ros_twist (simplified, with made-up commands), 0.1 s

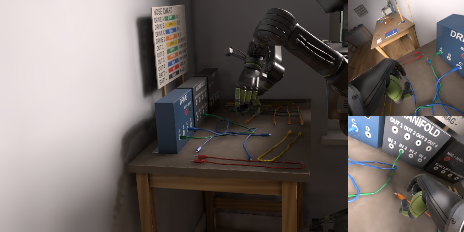R 412 -57 23, 2 19 -98, 99 -15 0, 13, tips 17 27 106, 17 67 108, 6 43 74, -10 40 66, -22 39 60. L 400 213 138, 23 0 -97, 1 -100 0, 9, tips 18 -30 107, 18 -64 108, 7 -43 74, -10 -40 66, -21 -39 59. Base. Camera 142 1651 504, 32 -91 -26, -95 -31 -7

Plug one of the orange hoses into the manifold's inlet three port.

right_twist: {linear: {x: 0.000, y: 0.023, z: -0.059}, angular: {x: 0.00, y: 0.00, z: -0.09}}
right_gripper: {position: 0.013}
right_thumb: {thumb_x: 0.000, thumb_y: 0.000, thumb_z: 0.000}
right_index: {index_x: 0.000, index_y: 0.000, index_z: 0.000}
right_middle: {middle_x: 0.000, middle_y: 0.000, middle_z: 0.000}
right_ring: {ring_x: 0.000, ring_y: 0.000, ring_z: 0.000}
right_little: {little_x: 0.000, little_y: 0.000, little_z: 0.000}
left_twist: {linear: {x: 0.000, y: 0.000, z: 0.000}, angular: {x: 0.00, y: 0.00, z: 0.00}}
left_gripper: {position: 0.009}
left_thumb: {thumb_x: 0.000, thumb_y: 0.000, thumb_z: 0.000}
left_index: {index_x: 0.000, index_y: 0.000, index_z: 0.000}
left_middle: {middle_x: 0.000, middle_y: 0.000, middle_z: 0.000}
left_ring: {ring_x: 0.000, ring_y: 0.000, ring_z: 0.000}
left_little: {little_x: 0.000, little_y: 0.000, little_z: 0.000}
cmd_vel: {linear: {x: 0.000, y: 0.000}, angular: {z: 0.00}}
